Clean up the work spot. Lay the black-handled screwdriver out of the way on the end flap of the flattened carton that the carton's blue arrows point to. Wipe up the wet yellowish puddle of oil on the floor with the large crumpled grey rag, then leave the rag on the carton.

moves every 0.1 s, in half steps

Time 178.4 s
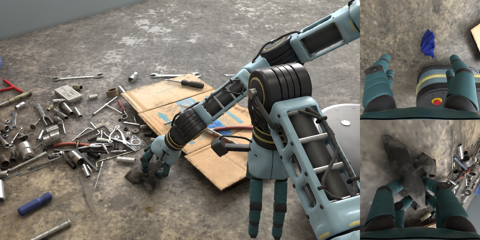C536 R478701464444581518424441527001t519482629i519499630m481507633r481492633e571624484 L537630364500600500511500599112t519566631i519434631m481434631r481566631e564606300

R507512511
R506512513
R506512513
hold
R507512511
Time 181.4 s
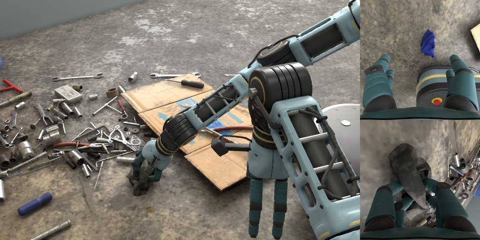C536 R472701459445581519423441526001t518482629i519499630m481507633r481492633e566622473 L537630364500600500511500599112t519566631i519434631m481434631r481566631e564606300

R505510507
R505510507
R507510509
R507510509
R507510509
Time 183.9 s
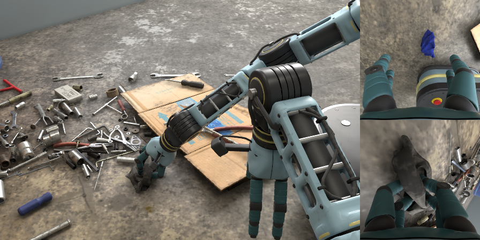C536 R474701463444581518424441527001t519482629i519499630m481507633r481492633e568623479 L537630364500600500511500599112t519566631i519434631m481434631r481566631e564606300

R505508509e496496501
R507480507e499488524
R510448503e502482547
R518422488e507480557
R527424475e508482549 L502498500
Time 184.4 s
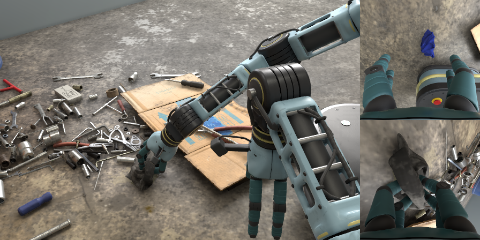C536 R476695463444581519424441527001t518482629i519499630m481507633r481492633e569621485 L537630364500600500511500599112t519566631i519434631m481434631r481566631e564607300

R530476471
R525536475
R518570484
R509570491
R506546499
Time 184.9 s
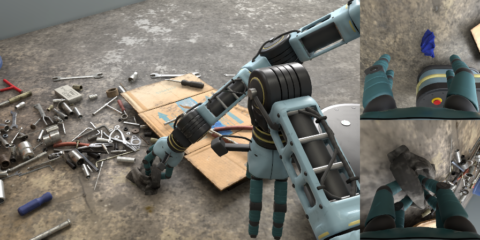C536 R480699458445581519423441526001t518482629i519499630m481507633r481492633e570623484 L537630364500600500511500599112t519566631i519434631m481434631r481566631e564606300

R504524502
hold
R503508506
R505508509
R505508511
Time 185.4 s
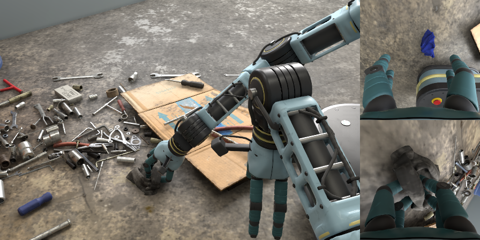C536 R480701458444581519424441527001t519482629i519499630m481507633r481492633e571624483 L537630364500600500511500599112t519566631i519434631m481434631r481566631e564606300

R505508511
R505508511
R505508511
R504510513
hold
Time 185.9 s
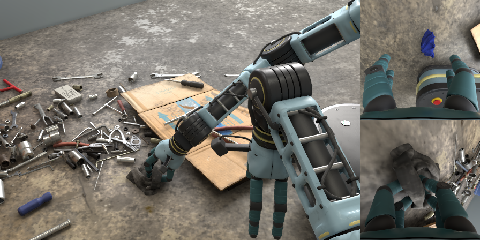C536 R481701459444581518424441527001t519482629i519499630m481507633r481492633e571624484 L537630364500600500511500599112t519566631i519434631m481434631r481566631e564606300

R504510513
R504508513
R504510515
hold
R504510515
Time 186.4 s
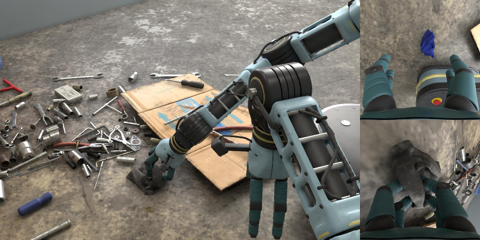C536 R481701460444581518424441527001t519482629i519499630m481507633r481492633e571624485 L537630364500600500511500599112t519566631i519434631m481434631r481566631e564606300

R504510515
R504510515
R504510515
hold
R504510515
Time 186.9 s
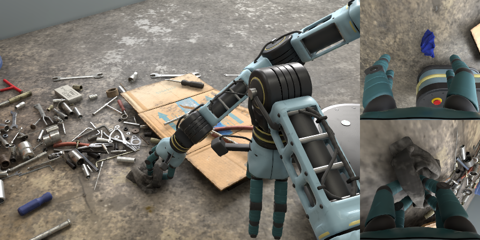C536 R481701462444581518424441527001t519482629i519499630m481507633r481492633e572624486 L537630364500600500511500599112t519566631i519434631m481434631r481566631e564606300

hold
R504510515
R504510515
R504512515
R504512515
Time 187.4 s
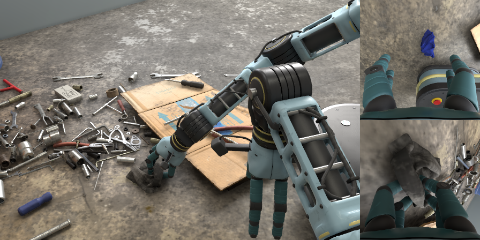C536 R481701463444581518424441527001t519482629i519499630m481507633r481492633e572624487 L537630364500600500511500599112t519566631i519434631m481434631r481566631e564606300

R504512515
R506508515
R506492515502500496500
R508470515503500494500
R506434513501498492500e497468542
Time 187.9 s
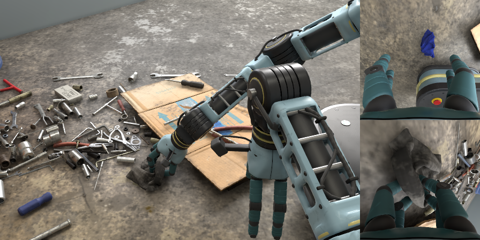C536 R482700465445582518423443527001t518482629i519499630m481507633r481492633e573624490 L537630364500600500511500599112t519566631i519434631m481434631r481566631e564606300

R508398515501496490500
R514382520500494486500
R523378529498494482500
R531380540496494479500
R540388549497492477500
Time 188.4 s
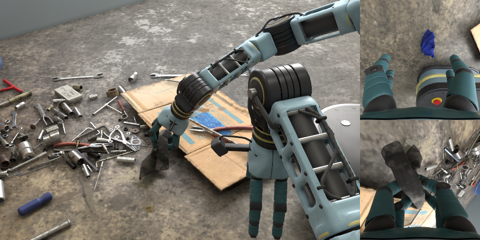C536 R485681469452586516418449525001t518482629i519499630m481507633r481492633e574614502 L537630364500600500511500599112t519566631i519434631m481434631r481566631e564606300

R552410565497492477500
R561432574497492477500e542454568
R560456572498494480500
R549472558498496484500
R532486538
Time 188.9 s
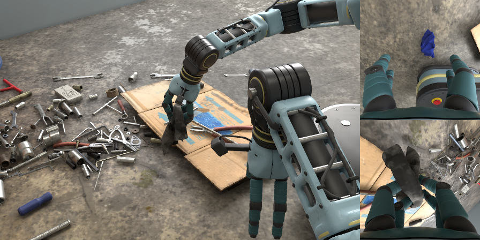C536 R497665483464593512410462521001t518481629i519498630m481507633r481492633e582606515 L537630364500600500511500599112t519566631i519434631m481434631r481566631e564606300

R518494520
hold
hold
hold
hold
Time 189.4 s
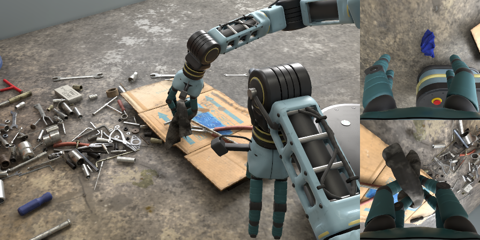C536 R499665485467594512409465521001t518481629i519498630m481507633r481492633e583605517 L537630364500600500511500599112t519566631i519434631m481434631r481566631e564606300

hold
hold
hold
R485512474501502506500
R468528448502504514500
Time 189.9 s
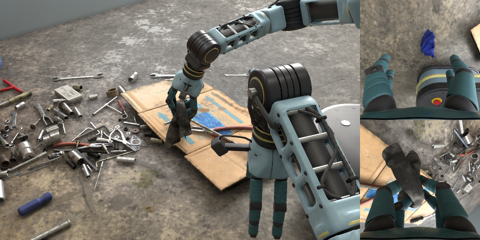C536 R499665485466593512409464521001t518481629i519498630m481507633r481492633e583605516 L537630364500600500511500599112t519566631i519434631m481434631r481566631e564606300

R451544419504506521500
R441552404503508525500
R436556395505510529500
R437558393505510529500e449542407
R443568402503508527500
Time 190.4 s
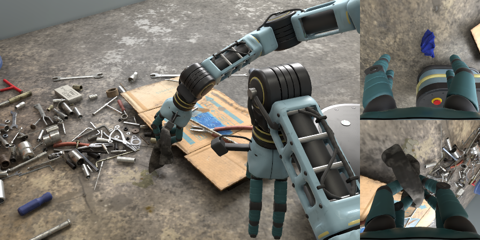C536 R488674468454587516416451525001t518481629i519498630m481507633r481492633e573614501 L537630364500600500511500599112t519566631i519434631m481434631r481566631e564606300

R452578417503506523500
R465596441
R479608461
R489600478
R497582490
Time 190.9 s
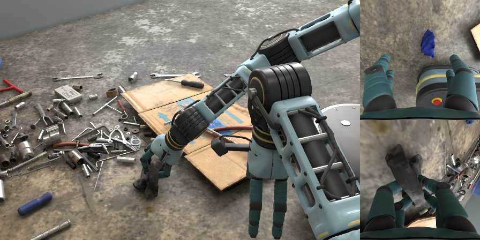C536 R479693455446582520423442527001t518482629i519499630m481507633r481492633e568622482 L537630364500600500511500599112t519566631i519434631m481434631r481566631e564606300

R500552498
hold
R501510504500500502500
R503504504
R503504506
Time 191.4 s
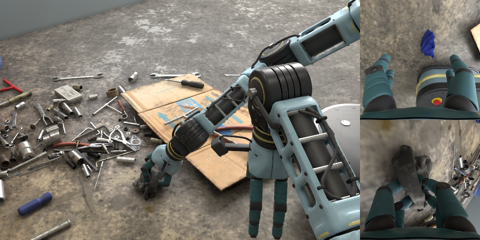C536 R479701454445581519423441527001t518482629i519499630m481507633r481492633e569624479 L537630364500600500511500599112t519566631i519434631m481434631r481566631e564606300

R503504506
R503504508
R503506508
R503506508
R503506508
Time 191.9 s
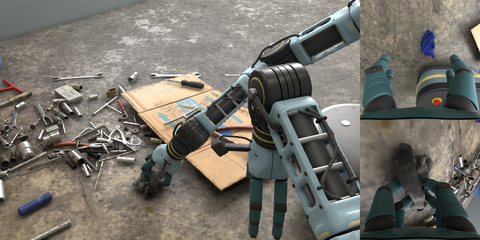C536 R479701454444581519424441527001t518482629i519499630m481507633r481492633e569624480 L537630364500600500511500599112t519566631i519434631m481434631r481566631e564606300

R505506511
hold
R505506511
hold
R503506510
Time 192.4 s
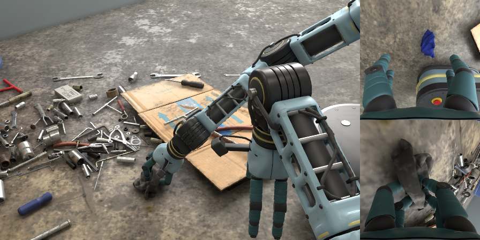C536 R479701455444581519424441527001t519482629i519499630m481507633r481492633e570624481 L537630364500600500511500599112t519566631i519434631m481434631r481566631e564606300

R503506510
R505506511
R505506511
hold
R503506510
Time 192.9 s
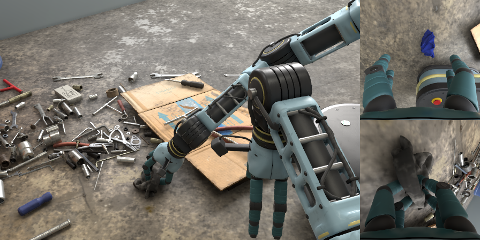C536 R480701456444581519424441527001t519482629i519499630m481507633r481492633e570624482 L537630364500600500511500599112t519566631i519434631m481434631r481566631e564606300

R505506511
R505506511
R505506511
R503506510
R503506510
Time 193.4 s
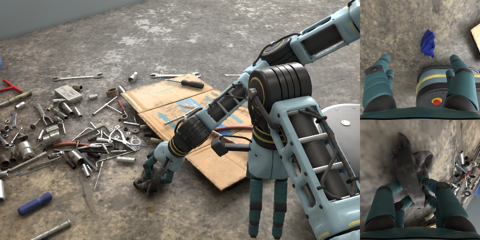C536 R480701457444581519424441527001t519482629i519499630m481507633r481492633e570624482 L537630364500600500511500599112t519566631i519434631m481434631r481566631e564606300

R503506510
R505506511
hold
R505508511
hold
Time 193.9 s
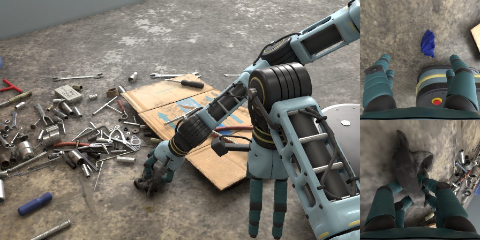C536 R480701458444581519424441527001t519482629i519499630m481507633r481492633e571625483 L537630364500600500511500599112t519566631i519434631m481434631r481566631e564606300

R505508511e498496504
R503508512e500496502
Re498496502
hold
hold
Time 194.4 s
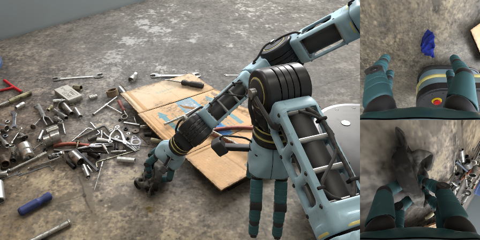C536 R481701459444581518424441527001t519482629i519499630m481507633r481492633e570624484 L537630364500600500511500599112t519566631i519434631m481434631r481566631e564607300

R503508506
hold
hold
hold
R501474508
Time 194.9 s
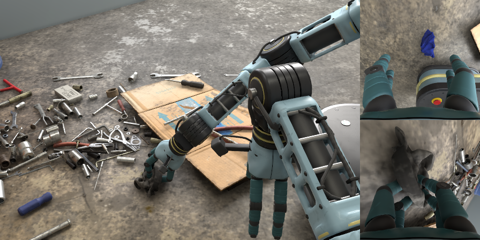C536 R481701459444581519424441527001t519482629i519499630m481507633r481492633e570624484 L537630364500600500511500599112t519566631i519434631m481434631r481566631e564607300

R497442512
R482418518
R471422525
R469476526
R471534521
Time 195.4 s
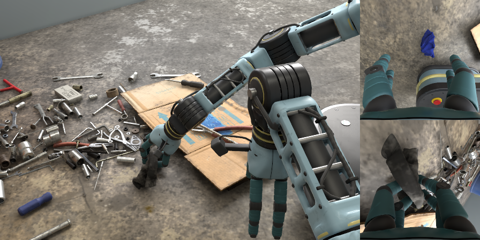C536 R477690463445581519423441526001t518482629i519499630m481507633r481492633e569620489 L537630364500600500511500599112t519566631i519434631m481434631r481566631e564607300

R482568514
R493570507
R502548502
hold
R506510499
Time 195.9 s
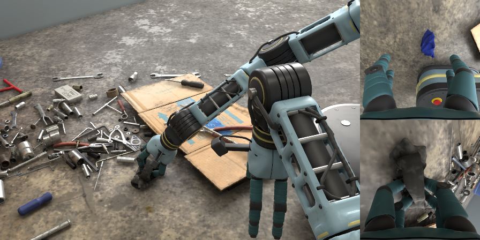C536 R475701465445581520423441527001t518482629i519499630m481507633r481492633e568623481 L537630364500600500511500599112t519566631i519434631m481434631r481566631e564607300

R506506501
R508506501
R508506499
R508506499
R508506499
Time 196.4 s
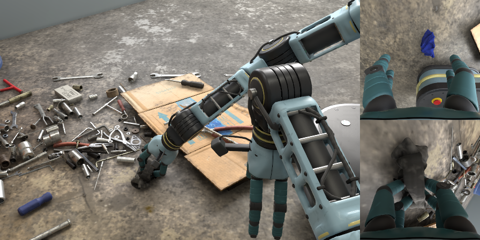C536 R476701464444581519424441527001t518482629i519499630m481507633r481492633e569623482 L537630364500600500511500599112t519566631i519434631m481434631r481566631e564607300

R510506499
hold
R510506499
hold
R510506499
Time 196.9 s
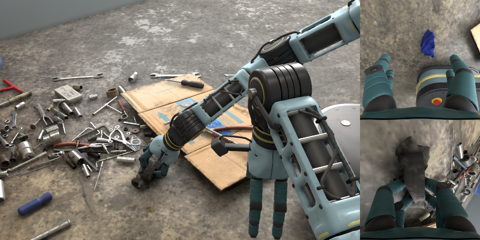C536 R477701464444581519424441527001t518482629i519499630m481507633r481492633e570623483 L537630364500600500511500599112t519566631i519434631m481434631r481566631e564607300

hold
R510506501
R510506501
R510506499
R510508499
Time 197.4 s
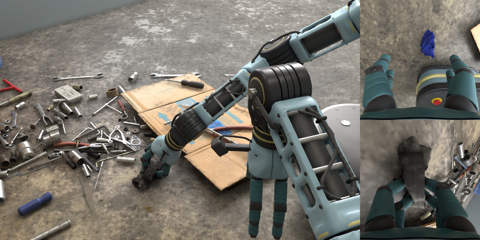C536 R478701464444581519424441527001t518482629i519499630m481507633r481492633e570624484 L537630364500600500511500599112t519566631i519434631m481434631r481566631e564607300

Re500496502
R510508499
R510508499
R510508499
R510508501
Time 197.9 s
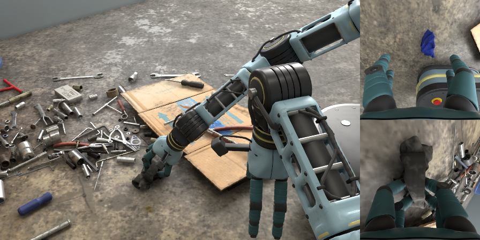C536 R479701464444581519424441527001t518482629i519499630m481507633r481492633e570623485 L537630364500600500511500599112t519566631i519434631m481434631r481566631e564607300

R510508501
R510508501
R510508499
R510508499
R510508499
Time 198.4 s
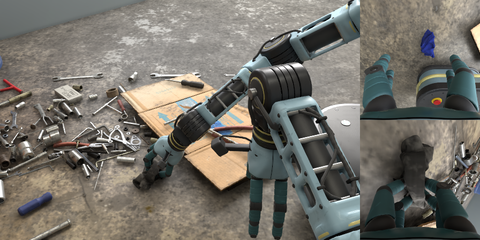C536 R480701464444581519424441527001t518482629i519499630m481507633r481492633e571623486 L537630364500600500511500599112t519566631i519434631m481434631r481566631e564607300

R510508499
R512508499
hold
R512508499
hold
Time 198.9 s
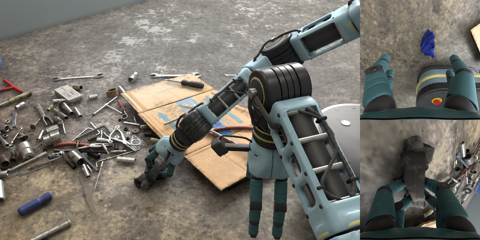C536 R481701464444581519424441527001t518482629i519499630m481507633r481492633e571624487 L537630364500600500511500599112t519566631i519434631m481434631r481566631e564607300

R510510501
R510510501
R512510499
R512510499
R512510499
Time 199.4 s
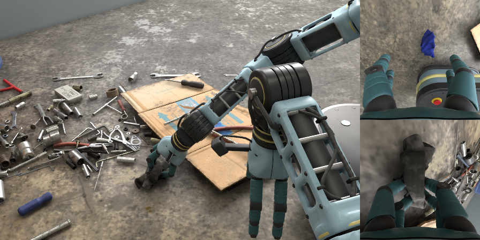C536 R482701464444581519424441527001t518482629i519499630m481507633r481492633e572624488 L537630364500600500511500599112t519566631i519434631m481434631r481566631e564607300

hold
hold
hold
hold
hold
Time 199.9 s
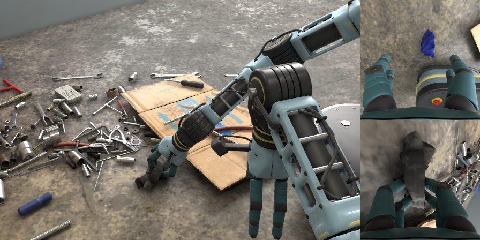C536 R483701464444581519424441527001t518483629i519499630m481507633r481492633e572624489 L537630364500600500511500599112t519566631i519434631m481434631r481566631e564607300

R508490503500498496500
R509468505501498494500
R509432509499496490500
R506400513499496488500
R513384522498494486500e501450559
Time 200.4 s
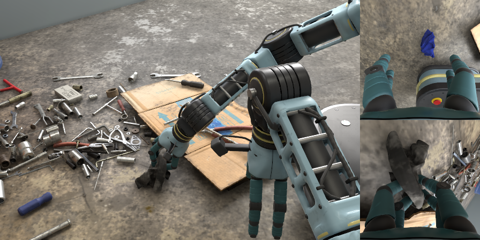C536 R484693465448583518421445526001t518482629i519499630m481507633r481492633e573621494 L537630364500600500511500599112t519566631i519434631m481434631r481566631e564607300

R520378531498494484500e504442563
R529382542496494479500
R538390553497492477500
R550412569497492477500
R559436580497492477500
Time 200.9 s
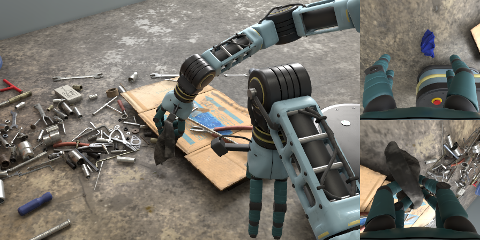C536 R491670474458590514413456523001t518482629i519499630m481507633r481492633e576609508 L537630364500600500511500599112t519566631i519434631m481434631r481566631e564606300

R555458575498494482500
R545476562498496484500
R529488540499498490500
hold
hold
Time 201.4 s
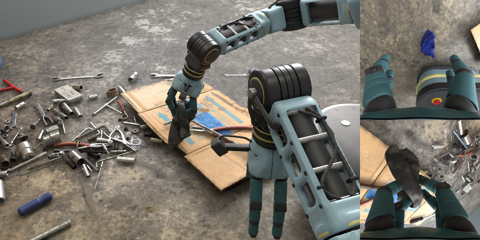C536 R499665485466593512409464520001t518482629i519499630m481507633r481492633e583605517 L537630364500600500511500599112t519566631i519434631m481434631r481566631e564606300

hold
R500498500
hold
hold
hold
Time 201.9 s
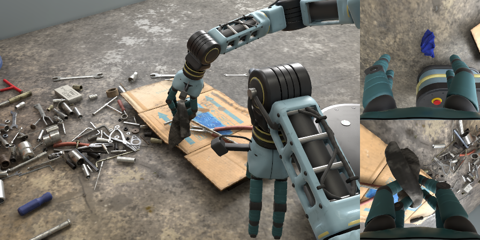C536 R499665485466593512409465521001t518482629i519499630m481507633r481492633e583605517 L537630364500600500511500599112t519566631i519434631m481434631r481566631e564606300

hold
hold
hold
hold
hold
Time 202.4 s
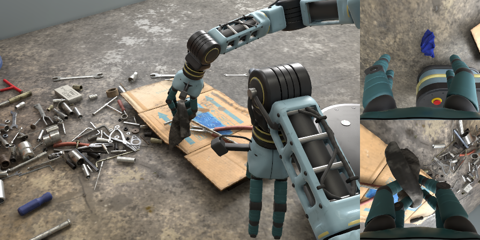C536 R499665485466593512409465521001t518482629i519499630m481507633r481492633e583605517 L537630364500600500511500599112t519566631i519434631m481434631r481566631e564606300

hold
hold
hold
R487518478501502510500
R471540456504506521500
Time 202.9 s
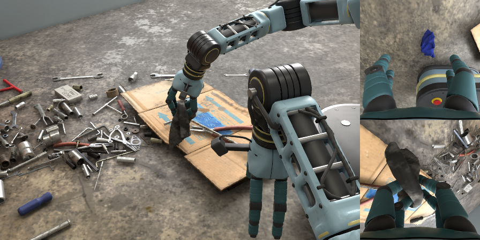C536 R499665485465593512409463521001t518482629i519499630m481507633r481492633e583605516 L537630364500600500511500599112t519566631i519434631m481434631r481566631e564606300

R458564432505510529500
R451576421506512535500e465552439
R453590424504512535500e468556434
R460598435502510531500e474556430
R473610454502506520500e482554431
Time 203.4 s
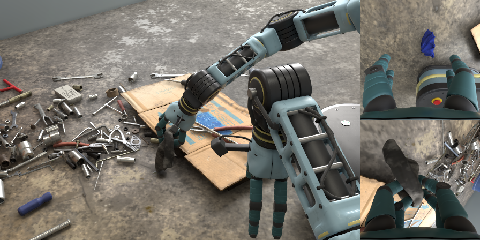C536 R489681471448584518421445526001t518482629i519499630m481507633r481492633e577616505 L537630364500600500511500599112t519566631i519434631m481434631r481566631e564606300

R485614472
R494604485
R497582492
R502552496
hold
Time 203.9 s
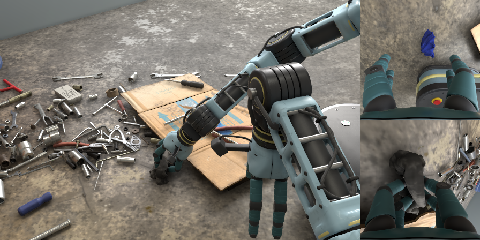C536 R486700467445581519423442527001t518482629i519499630m481507633r481492633e575624494 L537630364500600500511500599112t519566631i519434631m481434631r481566631e564606300

R504510500
R506508501
hold
R506508501
R506508501
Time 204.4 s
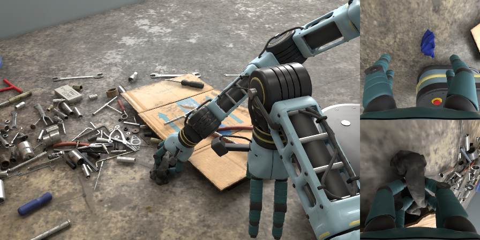C536 R487701467444581519424441527001t518482629i519499630m481507633r481492633e576624494 L537630364500600500511500599112t519566631i519434631m481434631r481566631e564606300

R508508501
hold
R508508501
R508508501
hold
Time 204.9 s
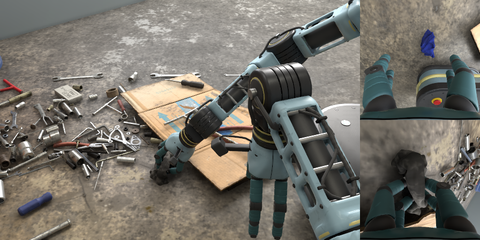C536 R488701467444581519424441527001t518482629i519499630m481507633r481492633e576624494 L537630364500600500511500599112t519566631i519434631m481434631r481566631e564606300

R508510501
hold
R510510501
hold
R510510501
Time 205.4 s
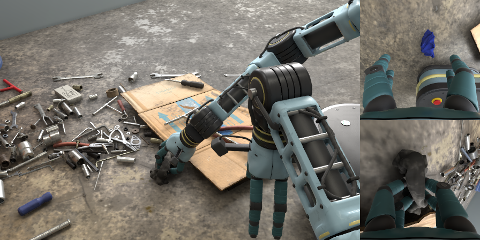C536 R488701467444581519424441527001t518482629i519499630m481507633r481492633e577624495 L537630364500600500511500599112t519566631i519434631m481434631r481566631e564606300

R510506503
R511488505502498496500
R511464507501498494500
R510424513501496492500e503466545
R512390518499496490500e503450557
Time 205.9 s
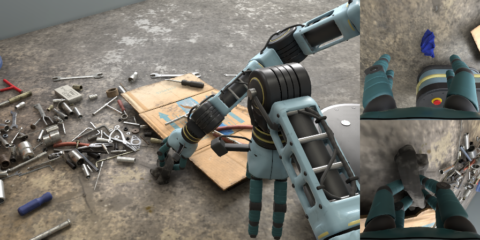C536 R490696468446582519422443527001t518482629i519499630m481507633r481492633e577622499 L537630364500600500511500599112t519566631i519434631m481434631r481566631e564606300

R520376531499494488500e510440568
R533376544498494484500
R543384560498494482500
R553394573496494479500
R564418586497492477500
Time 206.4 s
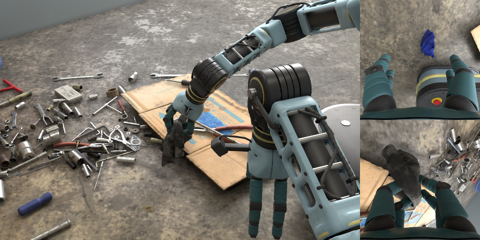C536 R497672477454587516416452524001t518482629i519499630m481507633r481492633e583610514 L537630364500600500511500599112t519566631i519434631m481434631r481566631e564606300

R573444598497492475500
R580468607497492471500
R583480613496490469500
R587488615496490469500
R587490615496490469500
